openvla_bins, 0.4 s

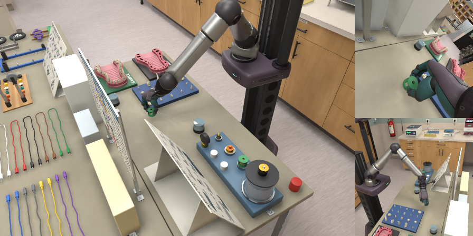R -126 -38 1326, 5 74 68, -80 -38 47, 26, tips 15 25 124, 24 65 125, 6 66 125, -10 41 57, -22 41 52. Base. Camera 923, -5 -74 -67

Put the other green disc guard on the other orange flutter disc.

193 122 104 128 97 104 30 128 128 128 128 128 128 128 128 128 128 129 128 128 129 127 128 128 128
